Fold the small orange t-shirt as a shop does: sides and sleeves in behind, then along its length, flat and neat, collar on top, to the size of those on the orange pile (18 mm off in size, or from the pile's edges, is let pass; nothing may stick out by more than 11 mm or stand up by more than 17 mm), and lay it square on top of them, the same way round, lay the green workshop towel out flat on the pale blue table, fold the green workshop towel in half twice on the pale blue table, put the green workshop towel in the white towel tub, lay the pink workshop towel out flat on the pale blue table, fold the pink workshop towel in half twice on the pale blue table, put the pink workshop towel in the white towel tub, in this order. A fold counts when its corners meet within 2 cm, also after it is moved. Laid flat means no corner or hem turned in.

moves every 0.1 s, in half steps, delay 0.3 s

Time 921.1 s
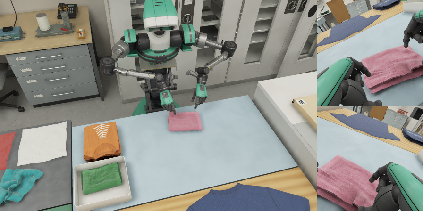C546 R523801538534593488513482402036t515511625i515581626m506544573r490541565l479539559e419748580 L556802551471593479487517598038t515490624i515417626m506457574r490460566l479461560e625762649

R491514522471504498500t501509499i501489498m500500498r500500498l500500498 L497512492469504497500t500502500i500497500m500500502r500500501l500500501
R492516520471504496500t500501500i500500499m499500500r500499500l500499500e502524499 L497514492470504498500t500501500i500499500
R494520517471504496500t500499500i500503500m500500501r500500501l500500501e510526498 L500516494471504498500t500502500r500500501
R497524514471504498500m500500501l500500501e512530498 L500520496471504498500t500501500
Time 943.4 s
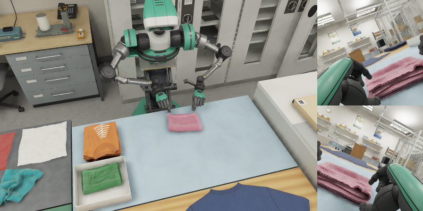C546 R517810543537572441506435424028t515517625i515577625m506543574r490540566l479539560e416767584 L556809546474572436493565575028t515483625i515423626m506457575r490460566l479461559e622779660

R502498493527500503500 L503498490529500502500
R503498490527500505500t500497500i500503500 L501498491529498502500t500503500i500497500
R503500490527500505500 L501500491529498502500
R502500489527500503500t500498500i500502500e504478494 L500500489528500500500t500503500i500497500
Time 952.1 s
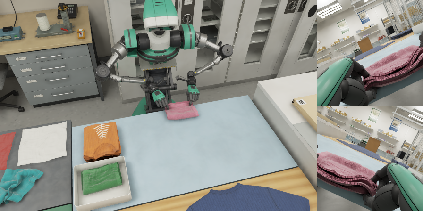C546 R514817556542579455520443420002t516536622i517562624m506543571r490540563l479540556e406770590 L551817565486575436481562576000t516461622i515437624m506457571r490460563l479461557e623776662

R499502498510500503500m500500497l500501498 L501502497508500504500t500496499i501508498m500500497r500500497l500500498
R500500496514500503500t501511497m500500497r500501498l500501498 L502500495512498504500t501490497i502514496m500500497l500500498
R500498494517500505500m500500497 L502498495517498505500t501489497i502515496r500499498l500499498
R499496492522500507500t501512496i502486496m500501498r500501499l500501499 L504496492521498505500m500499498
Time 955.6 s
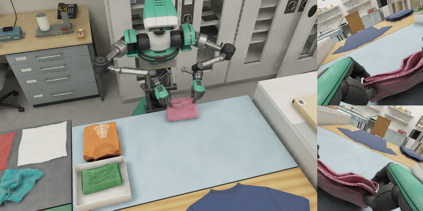C546 R517792539536591480523471407002t515535623i516560625m507545562r490543556l478541551e410748585 L554792548478591466477529593000t516462623i516440625m506455563r490457556l478458551e622766645

R507452457 L509450456
R507454455497500499500e517476494 L509452454497500499500
R509454454 L511454453496500500500
R509454454497500499500 L509456454496500500500
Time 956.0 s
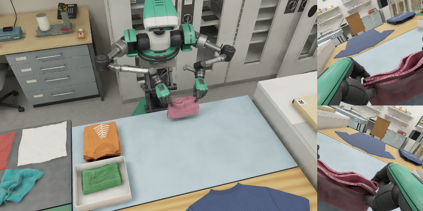C546 R519782530535591480523471407002t515536623i516560625m507545562r490543556l478541551e413744583 L556782540478591466477529593000t516462623i516440625m506455563r490457556l478458551e620765638

R511454453497500499500 L511456453496500500500
R510456452495500498500 L510456452496500500500
R509458450 L509458450496500500500
R506462453496500500500 L508460452
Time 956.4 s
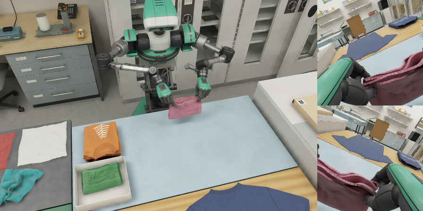C546 R521773521536591479523470408002t515536623i516560625m507545562r490543556l478541551e417740582 L558773530478591464477531592000t516462623i516440625m506455563r490457556l478458551e617763631

R506466459 L508466459496498500500
R507474468497500499500 L507472468
R504480477e514488497 L504480477497500499500e493486486
R502488489497500499500 L502488489
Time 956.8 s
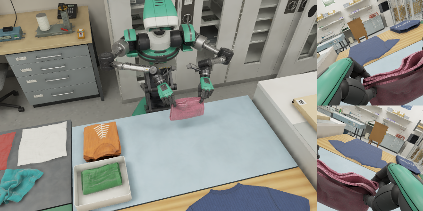C546 R522765511536590477523467408002t515536623i516560625m507545562r490543556l478541551e422738580 L560765520479590463477532592000t516461623i516440625m506455563r490457556l478458551e613761624

hold
R500498500 L500500500
hold
hold
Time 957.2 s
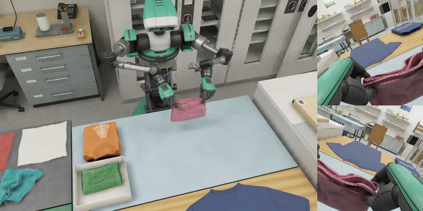C546 R523762507537590476523466409002t515536623i516560625m507545562r490543556l478541551e423737580 L561762516479590462477534591000t516461623i516439625m506455563r490457556l478458551e611759622

hold
B502497500
B505491500
B509483500
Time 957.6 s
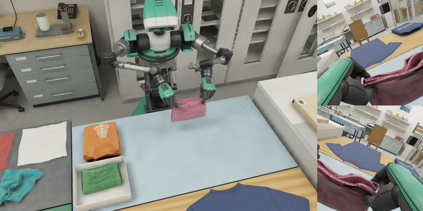C546 R523762507537590476523466409002t515536623i516560625m507545562r490543556l478541551e424737580 L561762516479590462477534591000t516461623i516439625m506455563r490457556l478458551e611759622

L495500498 B513475500
B517467500
B521460499
B524455499
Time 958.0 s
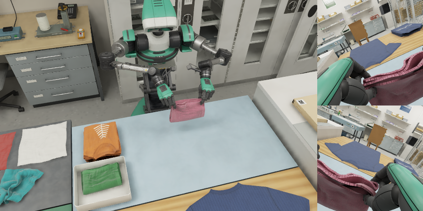C546 R519762503537590476523466409002t515536623i516560625m507545562r490543556l478541551e418737576 L556762512479590461477534591000t516461623i516439625m506455563r490457556l478458551e606759618

B526449499
B529444500
B531440500
B534437500
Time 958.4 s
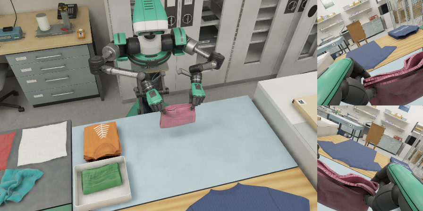C546 R502762491537590476523466409002t515536623i516560625m507545562r490543556l478541551e403737564 L540762500479590462477534591000t516461623i516439625m506455563r490457556l478458551e591759606

B535434499
B536432499
B536431499
B536432500
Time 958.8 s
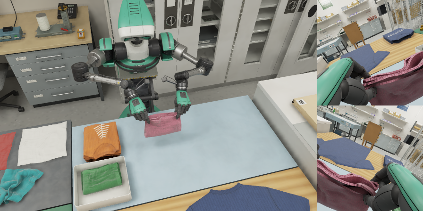C546 R480762473537590476523466409002t515536623i516560625m507545562r490543556l478541551e380737547 L517762483479590462477534591000t516461623i516439625m506455563r490457556l478458551e568759588

B535433500
B534435500
B532437499
B531441499
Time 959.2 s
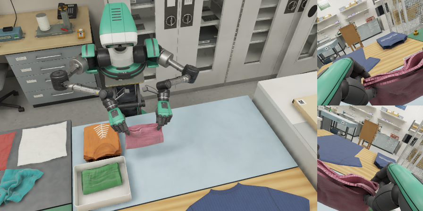C546 R455762454537590476523466409002t515536623i516560625m507545562r490543556l478541551e356737528 L492762464479590462477534591000t516461623i516439625m506455563r490457556l478458551e544759570

B528446499
B526452500
B522457500
B519464500
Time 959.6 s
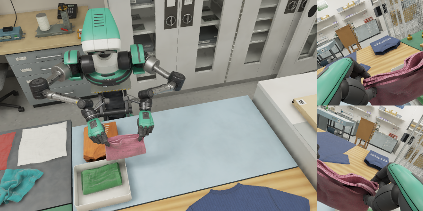C546 R433762438537590476523466409002t515536623i516560625m507545562r490543556l478541551e334737512 L470762447479590462478534591000t516461623i516439625m506455563r490457556l478458551e522759553

B515470500
B512478500
B508485500
hold
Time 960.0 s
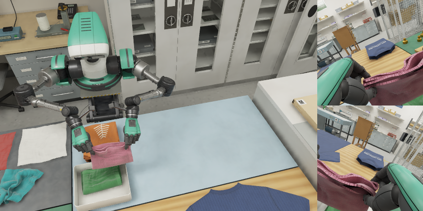C546 R419762428537590476523466409002t515536623i516560625m507545562r490543556l478541551e320737502 L456762437479590462478534592000t516461623i516439625m506455563r490457556l478458551e508759543

hold
hold
hold
hold
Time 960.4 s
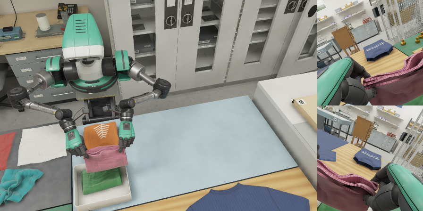C546 R416762425537590476523466409002t515536623i516560625m507545562r490543556l478541551e317737499 L453762434479590462478534592000t516461623i516439625m506455563r490457556l478458551e505759540

hold
hold
hold
hold
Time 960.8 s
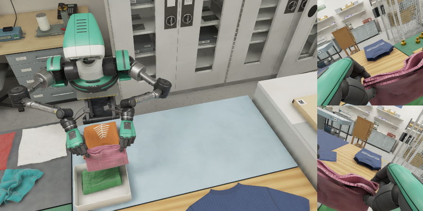C546 R416762425537590476523466409002t515536623i516560625m507545562r490543556l478541551e317737499 L454762434479590462478534591000t516461623i516439625m506455563r490457556l478458551e505759540

hold
R503504501 L489494493
R507510502 L477490485
R511518500498498501500 L462486473499500498500
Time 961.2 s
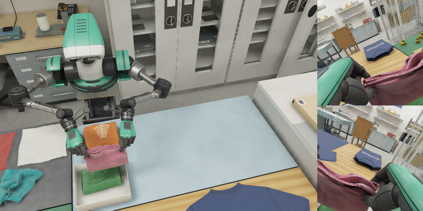C546 R416762425537590475523466409002t515536623i516560625m507545562r490543556l478541551e317737499 L454762434479590462478534591000t516461623i516439625m506455563r490457556l478458551e505759540

R515524499 L455484465
R516530496497498503500 L447482460497500497500
R519532495 L445482456
R518532491496498501500 L447484455497500497500
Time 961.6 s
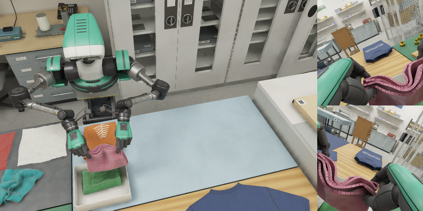C546 R418765425537590475523465409002t515536623i516560625m507545562r490543556l478541551e318738498 L447760430479590462478534591000t516461623i516440625m506455563r490457556l478458551e500758534

R519534489 L453486453
R518534485496498501500 L457488454497502499500
R518536485 L463490456497502497500
R517534483497498503500e521510494 L467492457e457480475
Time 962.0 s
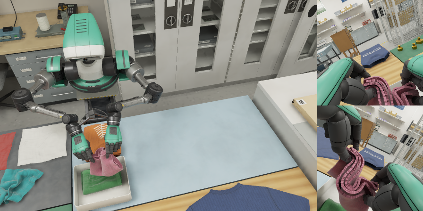C546 R422772423536590474525464410002t515536623i516560625m507545562r490543556l478541551e322742497 L437757421481590461479535591000t516461623i516440625m506455563r490457556l478458551e489756525

R515534482e523512494 L471494457497500497500
R513532478496498501500e520510497 L478494459
R511536479496498501500e520514497 L483496459497500499500
R513534476496498501500e524516495 L490496461496500500500
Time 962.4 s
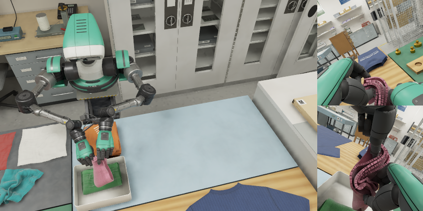C546 R425779420535590473527463411002t515536623i516560625m507545562r490543556l478541551e326744496 L430755411482590460480537591000t516461623i516440625m506455563r490457556l478458551e480752519

R513538476496498501500 L494500462495500498500
R513538472494496502500 L502502459494500496500
R511536466491494503500 L505506456492500495500
R511538462488494502500 L507522457489500493500
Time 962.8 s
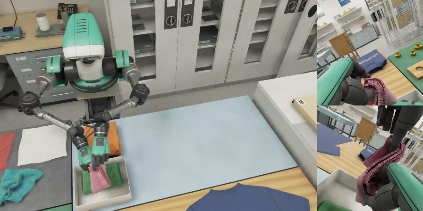C546 R427786415534590471528461412001t515536623i516560625m507545562r490543556l478541551e331748495 L428756403483589459481538590000t514462623i516440625m506455563r490457556l478458551e472750516

R511540460486494503500 L509538460489502493500
R510544469487492505500 L509546471489502493500
R506546483488492507500 L505548483491500493500
R504546494489492506500 L502548495495500493500
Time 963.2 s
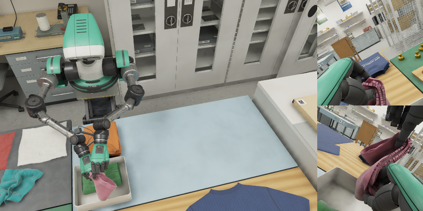C546 R429793407534588467532456416001t516537623i516561625m507545562r490543556l478541551e337753494 L429760394487588454483544588000t513462623i516440625m506455563r490457556l478458551e465750514

R503542501494492507500 L500542500498500494500
R500534500496494506500 L498536501500500496500
R501528502498496505500e509504501 L498526501500500496500
R501516502e507500502 L498516501
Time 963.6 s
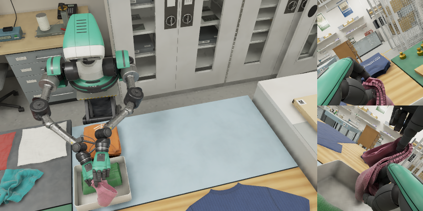C546 R430802404532587463539452421001t516537623i516561625m507545562r490543556l478541551e340758494 L430770392490586451486548587000t513462623i516440625m506455563r490457556l478458551e465755515

Re504498500
hold
hold
hold
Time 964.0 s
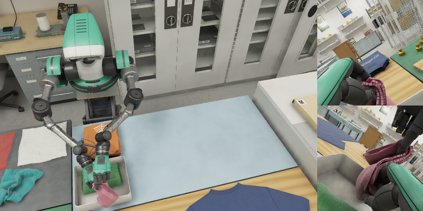C546 R430806405531587463541452422001t516537623i516561625m507545562r490543556l478541551e341758495 L430774392492587451487548587000t513462623i516440625m506455563r490457556l478458551e464756515

hold
hold
R501492502 L501488502499500503500
R503482501499502498500 L503478501
R503470501501504497500 L503464501500500504500
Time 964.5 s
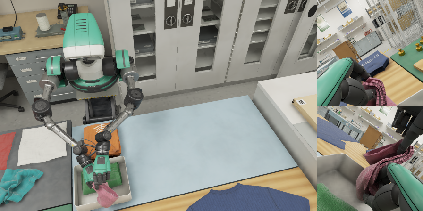C546 R430806405531587463541452422001t516537623i516561625m507545562r490543556l478541551e341759495 L430774392492587451487548587000t513462623i516440625m506455563r490457556l478458551e464757515

R503462503502506495500 L501456502500500504500
R500458504505506496500 L500452504500500506500
R500458511507506495500 L499450509501500508500
R496458523509506497500 L495448521505500509500
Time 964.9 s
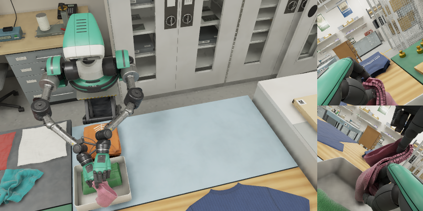C546 R431800405532587463538452421001t516537623i516561625m507545562r490543556l478541551e340757495 L431768392490586451486548587000t513462623i516440625m506455563r490457556l478458551e465754515

R493462539512506498500 L492450535509498507500e523476504
R491466544515506499500e468470501 L490456542511498507500
R491468540515506499500e477470500 L491466540509498507500
R491466522e484472502 L495480527
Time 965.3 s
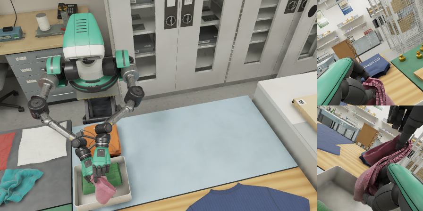C546 R430792409534588466532456416001t516537623i516561625m507545562r490543556l478541551e336752494 L430759396486587454483544588000t513462623i516440625m506455563r490457556l478458551e467751515

R490468508 L501494515
R486464497 L507500508
R483462494 L514504508
R478460491498498501500 L521506509
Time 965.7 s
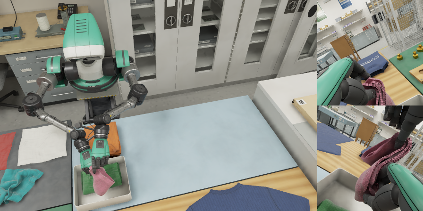C546 R428786414533590471530461413001t515537623i516560625m507545562r490543556l478541551e332747495 L429754402483589457481540590000t513462623i516440625m506455563r490457556l478458551e471749516

R474460486 L525508510
R470460481i502485495 L529512509499502498500
R466460476 L533516509
R463462469498500501500 L538520510
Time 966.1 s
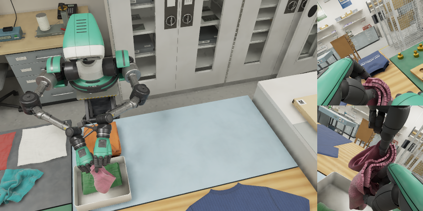C546 R424778412533590471530460413001t515537623i516560625m507545562r490543556l478541551e329744495 L432755403483589457481540590000t513462623i516440625m506455563r490457556l478458551e475751517

R461462463t502514495e493480505 L540524511
R463462458 L540528509
R465466457 L540528509
R472474464 L532526507
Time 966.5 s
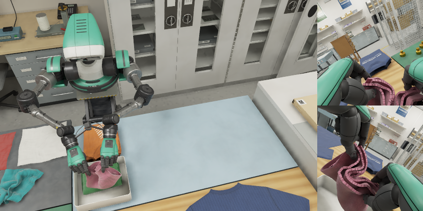C546 R417771406533590470531460414001t515537623i516560625m507545562r490543556l478541551e327741496 L439760405484589457482540590000t514462623i516440625m506455563r490457556l478458551e481754520

R479482472498500501500 L525520506499500498500
R488488485
L503502503
R498498501 L501498502
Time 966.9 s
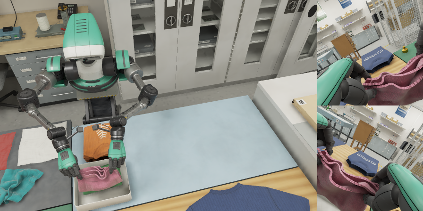C546 R411766398533590470531460414001t515537623i516560625m507545562r490543556l478541551e329740496 L446765406484589457482541590000t514462623i516441625m506455563r490457556l478458551e486757523

hold
hold
hold
hold
R501498502
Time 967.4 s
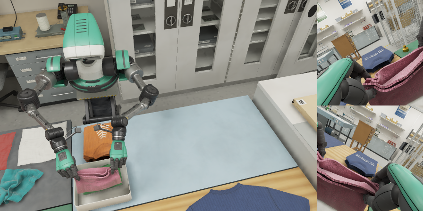C546 R410765398533589469531459414001t515537623i516560625m507545562r490543556l478541551e329740496 L447765406484589457482541590000t514462623i516441625m506455563r490457556l478458551e486758523

L503498501
hold
hold
hold
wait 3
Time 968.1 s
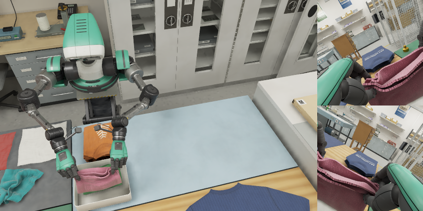C546 R410765398533589469531459414001t515537623i516560625m507545562r490543556l478541551e329740496 L447765406484589457482541590000t514462624i516441625m506455563r490457556l478458551e486758523

hold
R501504497497498499500 L499504498497500499500
R500512494495498498500 L500514494495500498500
R500524489491498499500 L500526489492500496500
R501532485489498498500 L501532487488500496500
R501538485486498497500 L503540486485500495500
R501540485483496495500 L503544486485498495500
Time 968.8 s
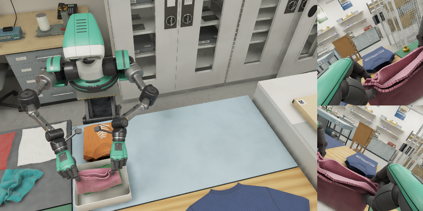C546 R411767396534588467531456416001t515537623i516560625m507545562r490543556l478541551e329742495 L447768405485587454483544588000t514462623i516441625m506455563r490457556l478458551e486759524

R500542489484496497500 L502546489485498495500
R499544492484496497500 L499546492485500493500e501526508
R500546494487496500500 L500548494489500493500e500524506
R500548496491494503500 L499548496493500494500
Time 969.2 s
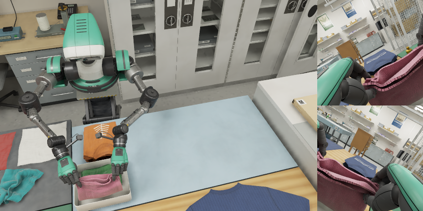C546 R411776393536584459533447421001t516537623i516561625m507545562r490543556l478541551e329748495 L448776402489583445484553583000t514462623i516440625m506455563r490457556l478458551e486765525

R501548497493494505500 L499550498498500494500
R499544498496494506500 L499544498
R498536507501494508500e504498499 L496538506505500496500
R497528516504494511500e497482499 L493528515511502494500
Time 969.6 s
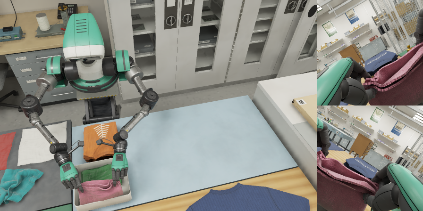C546 R411785392537581455537443427000t516537623i515561625m507545562r490543556l478541551e329754495 L447786401492580441487558581000t514462623i516440625m506455563r490457556l478458551e485770526

R495520532507494514500 L490522531515502494500
R493518543508494516500 L488520543518500496500
R490516548510492516500 L485518546516500496500
R489518547509492514500 L484518544516502496500
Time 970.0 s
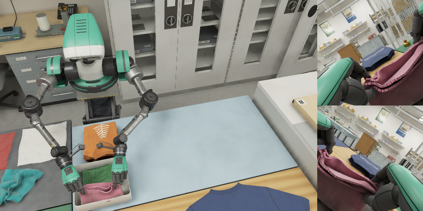C546 R411792395532585458543447427001t516537623i515561625m507545562r490543556l478541551e328752495 L446793403494584446489553584000t514462623i516440625m506455563r490457556l478458551e486772526

R489518545507494512500 L488520543514502497500e517496511
R493518543507494512500 L487520541514500497500
R493518543507494512500 L489518540512500498500
R490520542508496510500 L487520541512502498500
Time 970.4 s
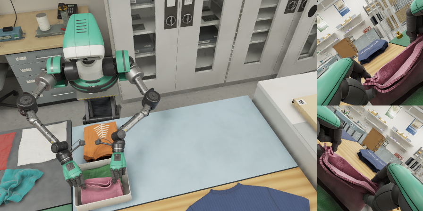C546 R408796404526590464551456427001t517537623i516560625m507545562r490543556l478541551e322750496 L444797413496589455491544589000t514462623i516441625m506455563r490457556l478458551e489772529

R490520542507498508500 L489518540510502498500
R491518540507498506500 L489518540511500500500
R493516539507498506500e481494507 L490518538509500501500
R492516535t500515495e483494506 L491516533506500500500
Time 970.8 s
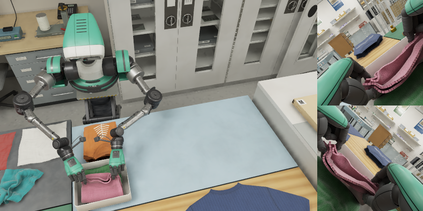C546 R406800412520593468556462426001t517536623i516560625m507545562r490543556l478541551e317749498 L442801421497592462492538592000t514463624i516441625m506455563r490457556l478458551e492773531

R493512528503500503500 L493512526504500500500
R495510521503500503500 L494508519504500500500
Ri503485495 L498506511
hold
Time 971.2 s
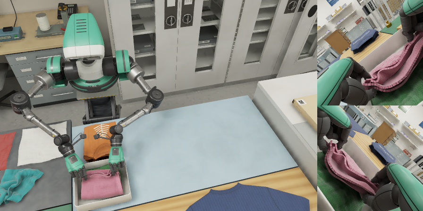C546 R405803419518594471558466426001t517536624i516560625m507545562r490543556l478541551e313748499 L440804428497594466492534594000t514463624i516441625m506455563r490457556l478458551e494774534

hold
R501498502
hold
hold
R499500498 L502498499
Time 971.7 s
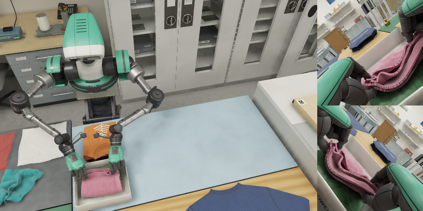C546 R404804421517595472558468425001t518536624i517559625m507545562r490543556l478541551e313748499 L440805429497594467491532594000t514463624i516441624m506455563r490457556l478458551e494774534

R497500497 L504500499i502514495
R496502495 L504500499t502486495i501513495
R496500495t499514495i501486495m500500501r500500501 L504500499t502488496i501512496r500501501l500500501
R496500495t498506498i500493498m500498503r500499502l500500503 L504500499t502495498i501505498m500502503r500502503l501502502
R495500498t497495500i499503500m500499506r500499505l501498507 L504498499t501506500i499496500m500501508r500501505l500501504
R494498500503500501500t498491500i499507500m500500510r500498505l500499505 L503498501503500501500t501509501i499492501m500501506r500501505l500501505
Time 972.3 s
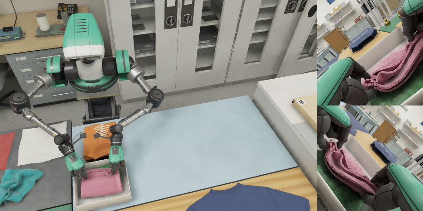C546 R404804420517595472558468425001t518536624i517559625m507545562r490543556l478541551e313748499 L440805429497594467492532594000t514463624i516441624m506455563r490457556l478458551e494774534

R493496505503500503500t498493500 L502496506504500500500m500500504l500501503
R492490507506500504500t499490500i500509500r500500502l500500502 L500492511506500500500t501511500i500491501m500500502r500500502l500500502
R492488512506500504500t499495500i500505500m499500502r500500502 L499486513506502500500t501505500i500496500m500500502r500500502l500500502
R492482512506500504500t500495500i500505500r500500502 L497482516507502502500t500505500i500495500m500500502r500500502
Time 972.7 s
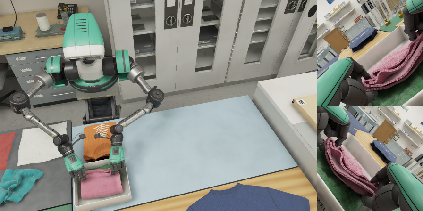C546 R403804420516595473558469425011t516529624i515565625m507543571r490541561l478540557e313747499 L441805429497595468491531595009t515470624i515435625m506457570r490459561l478460556e495774534

R492478512506500504500t500497500i500503500r500500502l501500501 L499478515507500502500i500499500m500500502r500500502
R492476512506500504500t500497500r500500502 L497476516507500502500t500503500i500497500m500500502l501500501
R493474511506500504500t500497500i500502500l500499501 L497472514506500500500t500503500i500497500m500499502r500501501e505480496
R493472511r500499501l500499501 L498472511506500500500r500501501
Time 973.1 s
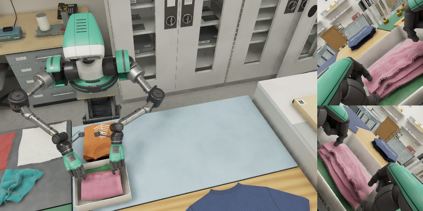C546 R401802422514596476559473424021t515522624i515572625m506543574r490541564l478540558e312745500 L441803432496596473492527596020t515478625i515428626m506457572r490459564l478460558e496772534

R495470508503500503500i500501500r500499501 L499472509506500500500t500502500r500501501l500501501
R495472508503500503500i500501500 L499474509507500502500i500499500
R496472508503500503500t501499500i500501500 L499470509t500502500i500499500
R494472507500500500500e495482504 L499470509500500500500t500501500
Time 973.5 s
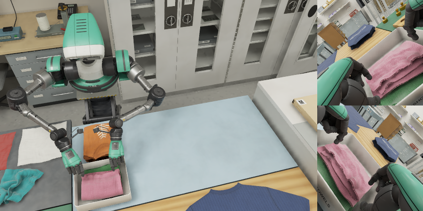C546 R400797424511597480559477423025t515519624i515575625m506543574r490541566l478539560e310742501 L440797434496597477492523597025t515481625i515425626m507456574r490460565l479460559e496769534

R494470507t500499500i500501500 L499472509496500500500t500501500i500499500
R492474507497500497500t500499500 L499474509496500500500
R496472508t500498500i500501500 L501472508496500500500t500501500i500499500
R496472506497500497500 L499472509496500500500t500501500i500499500
